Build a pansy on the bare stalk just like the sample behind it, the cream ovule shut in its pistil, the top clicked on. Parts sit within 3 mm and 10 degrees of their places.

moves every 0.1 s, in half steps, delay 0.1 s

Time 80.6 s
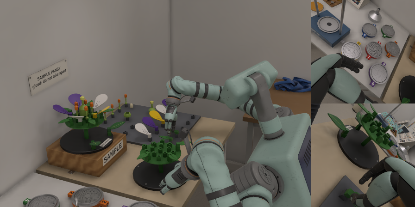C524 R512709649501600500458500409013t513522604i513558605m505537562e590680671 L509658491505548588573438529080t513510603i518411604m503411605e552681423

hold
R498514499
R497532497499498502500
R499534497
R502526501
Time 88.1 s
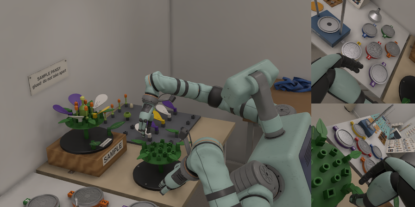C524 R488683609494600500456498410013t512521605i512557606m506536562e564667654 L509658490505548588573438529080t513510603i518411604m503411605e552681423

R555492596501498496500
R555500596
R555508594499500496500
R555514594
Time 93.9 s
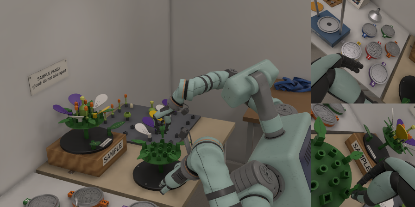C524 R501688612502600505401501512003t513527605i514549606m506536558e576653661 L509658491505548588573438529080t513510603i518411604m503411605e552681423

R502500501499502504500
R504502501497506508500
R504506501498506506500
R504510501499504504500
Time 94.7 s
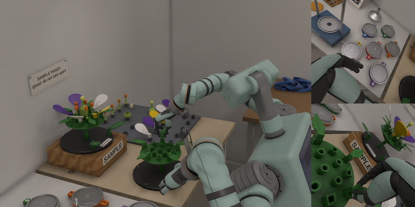C524 R501693612497600503401497516003t513527605i514549606m506536558e576657662 L509658491505548588573438529080t513510603i518411604m503411605e552681423

hold
R502500501
hold
hold
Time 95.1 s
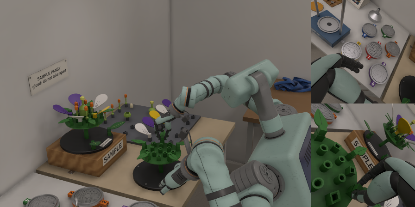C524 R501695612497600503401497516003t513527605i514549606m506536558e576657662 L509658491505548588573438529080t513510603i518411604m503411605e552681423

hold
hold
R504498501
Rt502505499
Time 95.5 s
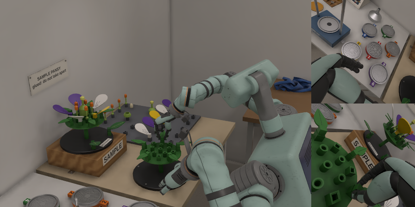C524 R501695612497600503401497516003t513528605i514549606m506536558e576657662 L509658491505548588573438529080t513510603i518411604m503411605e552681423

hold
hold
Rt501502499i500497499
Rt499500500i500499500
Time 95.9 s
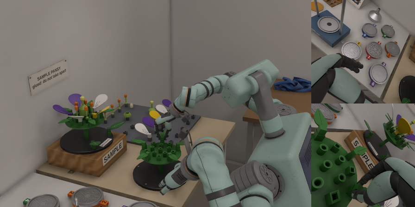C524 R501695612497600503401497516003t513528605i514550606m506536558e576657662 L509658491505548588573438529080t513510603i518411604m503411605e552681423

Rt500499500i500501500
Rt500498500i500502500
Rt500498500i500502500
Rt500497500i500503500
Rt500494500i500507500m500500502
Rt500496500
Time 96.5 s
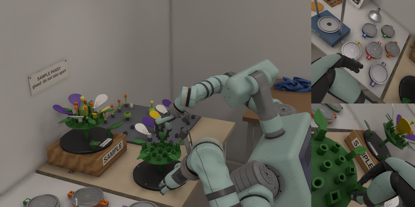C524 R501695612497600503401497516009t513523605i514554606m506536558e576658662 L509658491505548588573438529080t513510603i518411604m503411605e552681423

Ri499504500
Rm500500502
hold
Rm500500502
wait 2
R502486501i500499499
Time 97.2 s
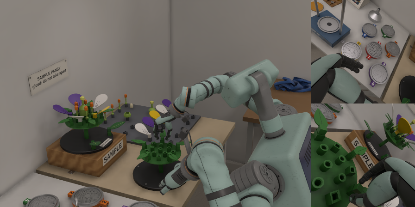C524 R501695612497600503401497516014t513521605i513558606m506536562e576657662 L509658491505548588573438529080t513510603i518411604m503411605e552681423

R502466501
R506450519500510500500
R509444552497528501500
R511454583495544502500
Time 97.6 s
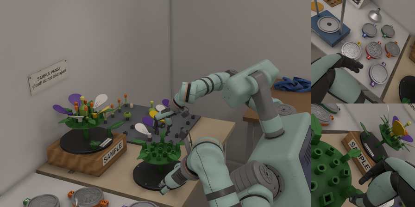C524 R502687615498600503403497523013t513521605i513557605m506536562e579652662 L509658490505548588573438529080t513510603i518411604m503411605e552681423

R513470605493556502500
R514484615493564502500
R515494618495566502500
R515498618497564503500
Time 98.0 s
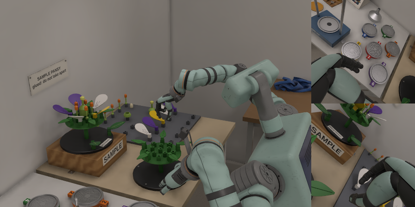C524 R504682639496600498422498562013t513521605i513557605m506536562e588648666 L509658491505548588573438529080t513510603i518411604m503411605e552681423

R515502618496564505500
R515506618498566506500
R515512618498566506500
R516516614497564508500
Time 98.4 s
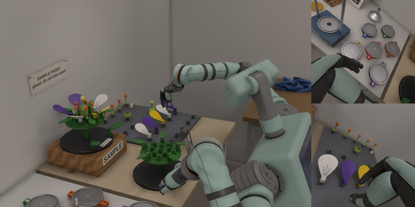C524 R507683665492600498461499592013t513521605i513557605m506536562e591649667 L509658491505548588573438529080t513510603i518411604m503411605e552681423

R516522614500564506500
R515530612502562507500
R512540608502562507500
R513552600502558505500
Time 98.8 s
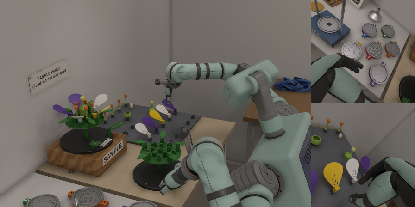C524 R510689690486599501509500600013t513521605i513557605m506536562e588652667 L509658491505548588573438529080t513510603i518411604m503411605e552681423

R511566587502548505500
R509568563502536505500
R507560534503520503500
R503540514504508501500
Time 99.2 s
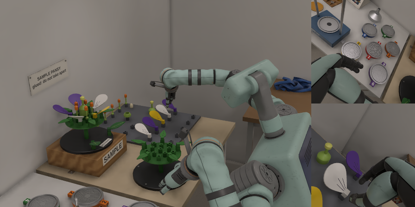C524 R511703707485599506541501591013t513521605i513557605m506536562e582659666 L509658491505548588573438529080t513510603i518411604m503411605e552681423

hold
hold
hold
R503498499
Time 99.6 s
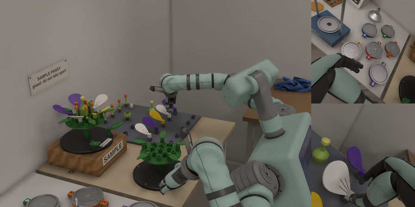C524 R511707708484598508542500591013t513521605i513557605m506536562e582660666 L509658491505548588573438529080t513510603i518411604m503411605e552681423

hold
hold
R503498497
hold
hold
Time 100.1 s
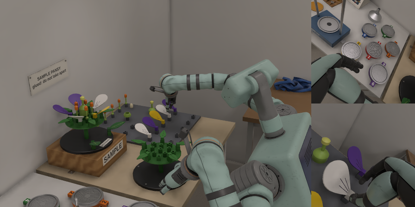C524 R511707708484598508542499591013t513521605i513557605m506536562e582660666 L509658491505548588573438529080t513510603i518411604m503411605e552681423

hold
R500516500
R502536501
R502538501497500501500
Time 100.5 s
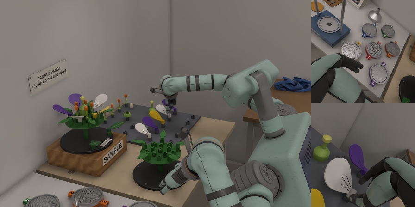C524 R511711708485598508542499591013t513521605i513557605m506536562e582662666 L509658491505548588573438529080t513510603i518411604m503411605e552681423

R502530501
R503514499500500500500
R503502497
hold
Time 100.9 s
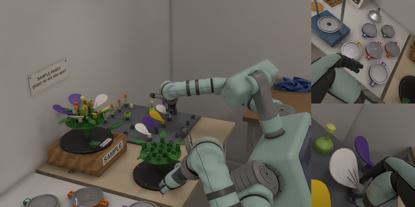C524 R511716708484599507542500591013t513521605i513557605m506536562e581664667 L509658491505548588573438529080t513510603i518411604m503411605e552681423

hold
Rt500504499i500498500
Rt500506499i500496500
Rt500505500
Rt500503500i500496500
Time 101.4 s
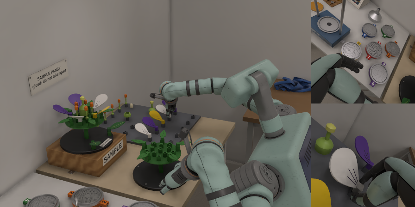C524 R511716708484599507542500591007t513525604i513554605m506536562e581664667 L509658491505548588573438529080t513510603i518411604m503411605e552681423

Rt500503500i500496500
Rt500504500i501496500
Ri501496500
Rt499500500i500499500
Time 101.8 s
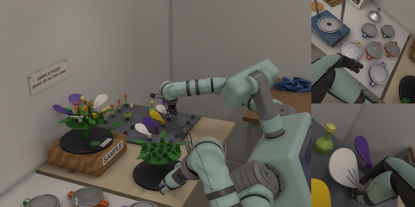C524 R511716708484599507542500591003t513528605i513551606m506536562e582664667 L509658491505548588573438529080t513510603i518411604m503411605e552681423

Rt500503499i500496499m500500499
Rm500500498
R503496499t501505499i501495499m500500497
R503484499
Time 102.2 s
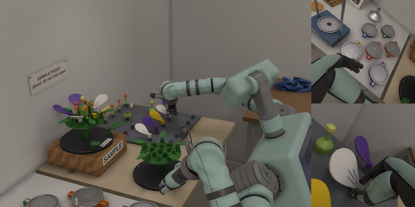C524 R511716708484599507542500591002t513528604i513550606m506536560e582664667 L509658491505548588573438529080t513510603i518411604m503411605e552681423

R503468499t500504499m500500498e496484494
R501448496m500500498
R500430487500496500500
R499422461500484500500
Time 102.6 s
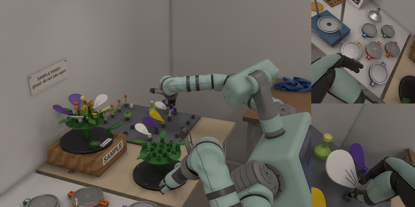C524 R511706707484599507541500591002t513528604i514550606m506536558e582659666 L509658491505548588573438529080t513510603i518411604m503411605e552681423

R496420435501470503500
R495432413501462503500
R494446400499458502500
R490458392499454502500
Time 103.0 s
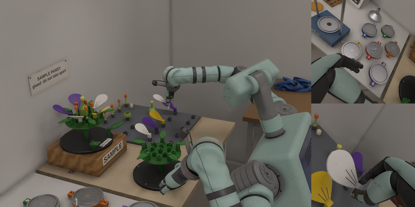C524 R509691689481598503515500599002t513529604i514550606m506536557e590651667 L509658491505548588573438529080t513510603i518411604m503411605e552681423

R489466390499452502500
R491472390497452501500
R491476388497452501500
R490480386497450501500
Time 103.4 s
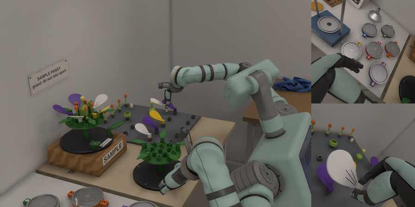C524 R507685664480598496479499598002t513529604i514550606m506536557e592648667 L509658491505548588573438529080t513510603i518411604m503411605e552681423

R488484385497450503500
R488486385497450503500
R490488386497450501500
R490490386497450501500e471500487
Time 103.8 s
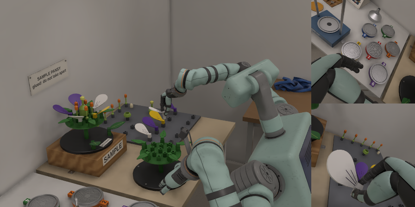C524 R504682639482598488444500583002t513529604i514550606m506536557e588648665 L509658491505548588573438529080t513510603i518411604m503411605e552681423

R488494385497450503500t501504499e467502486
R488496385495450502500
R488498385496450501500
R488502385496448501500
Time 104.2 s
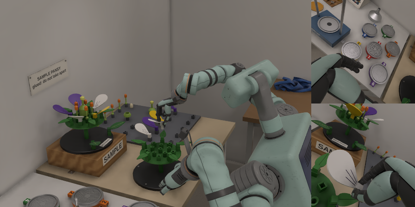C524 R501682613487597481417500556002t513529604i514550606m506536557e579648661 L509658491505548588573438529080t513510603i518411604m503411605e552681423

R488506385495450502500
R489510390495452502500
R490514399496454501500
R494518421497464501500
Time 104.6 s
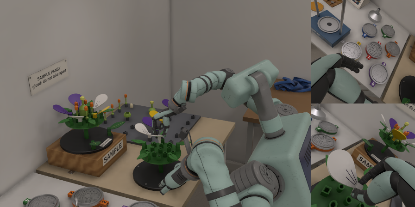C524 R498684589495597475403501523002t513529604i514550606m506536557e568653654 L509658491505548588573438529080t513510603i518411604m503411605e552681423

R497522450497478501500
R500514477497490501500
R502502494
hold
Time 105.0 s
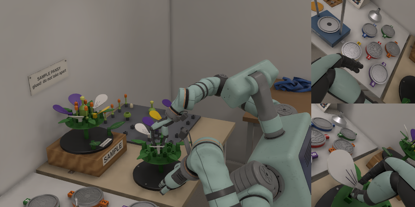C524 R498688582497597474401500513002t513529604i514550606m506536557e564656652 L509658491505548588573438529080t513510603i518411604m503411605e552681423

hold
R502500501495502502500
R503502503492504504500
R503508503495504502500
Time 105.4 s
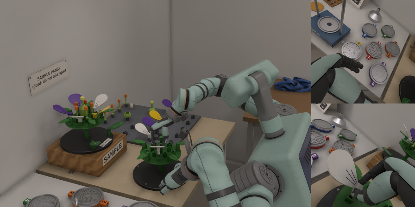C524 R498688582495595471401499515002t513529604i514550606m506536557e565657653 L509658491505548588573438529080t513510603i518411604m503411605e552681423

R504512501
R502514501
R502514501
R502516501
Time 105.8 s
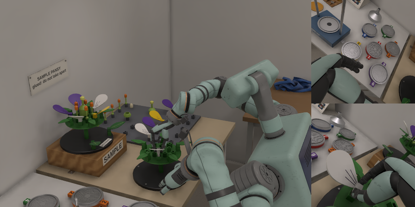C524 R498692582495595470401499515002t513529604i514550606m506536557e565660654 L509658491505548588573438529080t513510603i518411604m503411605e552681423

R502514501
R504508501
hold
hold
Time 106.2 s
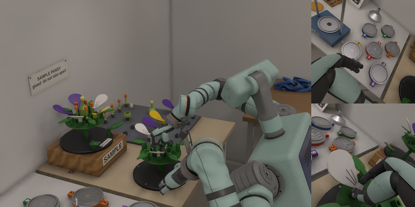C524 R498694582495595470401499515002t513529604i514550606m506536557e565661654 L509658491505548588573438529080t513510603i518411604m503411605e552681423

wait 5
Rt501502499i500498499
Rt500501500i500499500
Rt500499500i500501500
Rt500498500i500502500
Rt500497500i500503500
Rt500497500i500503500
Rt500495500i500506500m500500502
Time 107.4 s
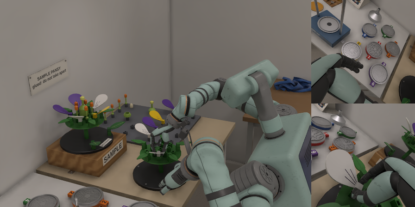C524 R498694582495595470401499515006t513526604i513552606m506536557e565661654 L509658491505548588573438529080t513510603i518411604m503411605e552681423

hold
Ri499503500m500501503
Rm500500503
hold
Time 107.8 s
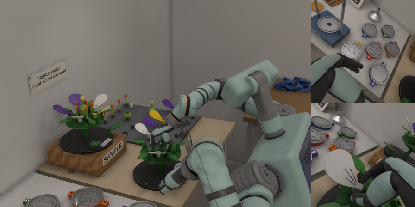C524 R498694582495595470401499515012t513522604i513557606m506537561e565661654 L509658491505548588573438529080t513510603i518411604m503411605e552681423

hold
R503484503
R504464501
R504452518502510501500
R504446553502526501500
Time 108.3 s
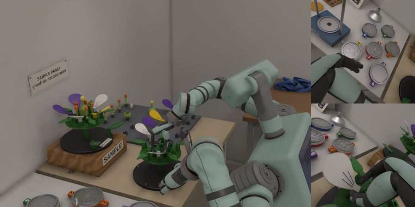C524 R498690583494595471401499516012t513522604i513557606m506536562e566657654 L509658491505548588573438529080t513510603i518411604m503411605e552681423

R508454584503540499500
R511470604503550499500
R510484612503556499500
R510492614505558498500
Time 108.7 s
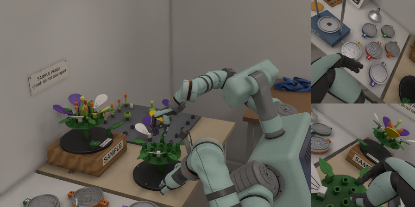C524 R499681603486596475412499547012t513522604i513557606m506536562e576649659 L509658491505548588573438529080t513510603i518411604m503411605e552681423

R509496616506558496500
R509500616504558495500
R509502616503558497500
R509506616503558497500
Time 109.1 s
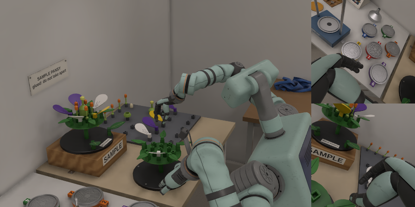C524 R500681628480597485440500580012t513522604i513557606m506536562e583645662 L509658491505548588573438529080t513510603i518411604m503411605e552681423

R509510616503558497500
R509514616504558495500
R507520615502558494500
R508524613501558496500
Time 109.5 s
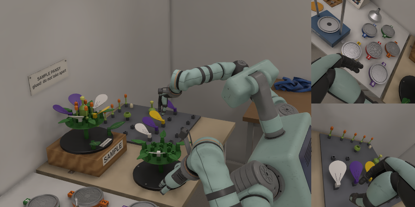C524 R502684655479598495480500598012t513522604i513557606m506536562e585645663 L509658491505548588573438529080t513510603i518411604m503411605e552681423

R509530612501556496500
R507540609501554496500
R506550600501550496500
R506564589501544496500
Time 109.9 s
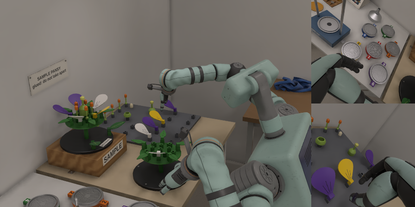C524 R503692679482598503522501598012t513522604i513557606m506536562e580650662 L509658491505548588573438529080t513510603i518411604m503411605e552681423

R506566566503534499500
R504558536503518499500
R503538514502508501500
R503516503
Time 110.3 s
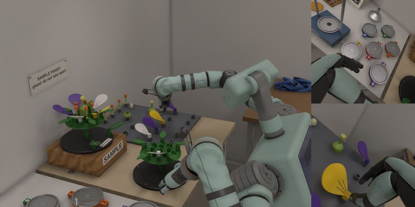C524 R504706691485599507542500591012t513522604i513557606m506536562e575656661 L509658491505548588573438529080t513510603i518411604m503411605e552681423

hold
hold
hold
R503518499500498500500
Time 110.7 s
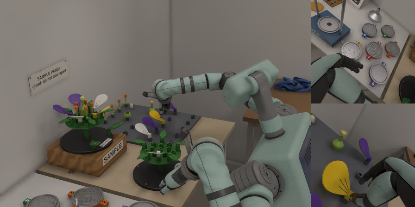C524 R504707692484598508543500590012t513522604i513557606m506536562e575657661 L509658491505548588573438529080t513510603i518411604m503411605e552681423

R503538499
R503538499
R503530499
R503516499
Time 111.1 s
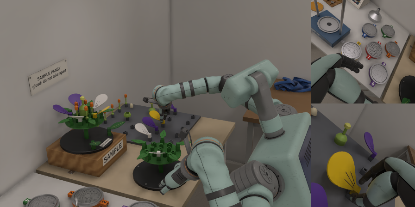C524 R504715692484598508542500591012t513522604i513557606m506536562e575660662 L509658491505548588573438529080t513510603i518411604m503411605e552681423

hold
hold
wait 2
Rt499503500i500496500
Rt499505500i500494500
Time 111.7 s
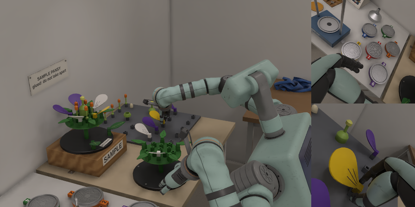C524 R504716692484598508542500591012t513522604i513557606m506536562e575661662 L509658491505548588573438529080t513510603i518411604m503411605e552681423

Rt500505500i501493500
Rt500504500i501493500
Rt500504500i501493500
Rt500502500i500498499
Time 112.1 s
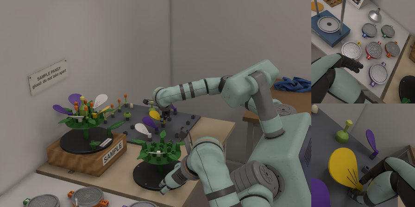C524 R504716692484598508542500591004t513527605i513550606m506536562e575661662 L509658491505548588573438529080t513510603i518411604m503411605e552681423

Rt501503499i501494498
Rm500500498
R502496501t500505498i501493498
R503484499t500505499m500500497
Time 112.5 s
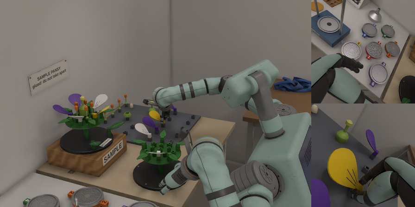C524 R504716692484598508542500591003t513527604i514549606m506536560e575661662 L509658491505548588573438529080t513510603i518411604m503411605e552681423

R501466498
R501444496500496500500
R504428489500490500500
R507418464500470500500
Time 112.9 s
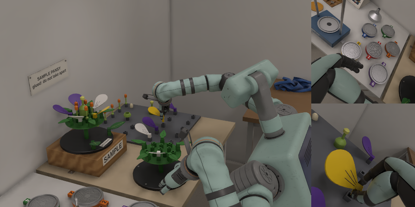C524 R503705690484598507538500592003t513527605i513548606m506536559e577656662 L509658491505548588573438529080t513510603i518411604m503411605e552681423

R509420439500448500500
R509432427499434502500
R509448422499428502500
R509462422499428502500i501496499m500500499
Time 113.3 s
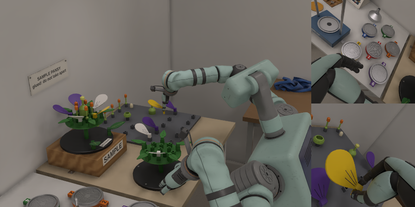C524 R505691675482598500493499600002t513527605i513548606m506536559e589650666 L509658491505548588573438529080t513510603i518411604m503411605e552681423

R507470422497428501500
R507476422497428501500
R508478420497428503500
R508482420497428503500
